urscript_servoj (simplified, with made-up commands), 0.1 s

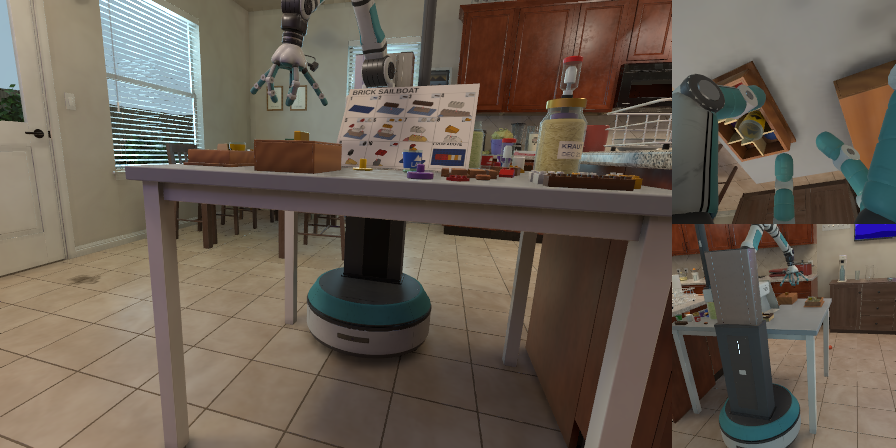R joints 14 32 96 -10 50 -19, 607 -168 1036, 0 -14 -99, 98 19 -3, 60, tips 0 -38 146, 113 -36 129, 23 31 146, -22 31 147, -112 -36 130. Torso joints 759. Base. Camera 1585 298 888, -94 -28 -21, -30 95 3
servoj([0.2411, 0.5563, 1.6815, -0.1729, 0.8777, -0.3284])
rq_move(158)
set_thumb([0.000, -0.038, 0.146])
set_index([0.113, -0.036, 0.129])
set_middle([0.023, 0.031, 0.146])
set_ring([-0.022, 0.031, 0.147])
set_little([-0.112, -0.036, 0.130])
set_torso([0.759])
set_base([0.000, 0.000, 0.0000])

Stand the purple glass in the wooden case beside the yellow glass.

servoj([0.1646, 0.4334, 1.7911, -0.1618, 0.9179, -0.2106])
set_ring([-0.023, 0.030, 0.146])
